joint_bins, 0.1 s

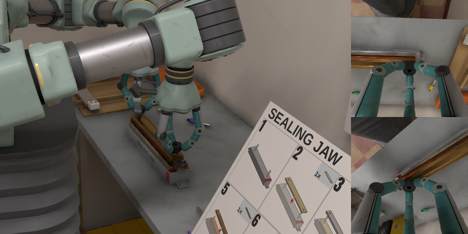R joints 103 -3 -113 93 -99 78 -150, 431 87 82, -1 0 -100, 79 61 0, 24, tips 0 -21 146, 17 9 146, -17 9 146. L joints 59 57 -57 126 -148 131 148, 391 283 82, 0 0 -100, -68 73 0, 23, tips 0 20 145, 17 -10 145, -17 -9 146. Torso joints 379. Base. Camera 132 -972 688, 24 86 -44, 97 -25 4

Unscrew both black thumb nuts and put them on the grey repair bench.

128 128 128 128 128 129 134 16 128 126 128 129 130 128 126 129 128 129 128 126 128 129 127 122 15 128 130 129 130 126 130 125 126 130 128 128 128 128
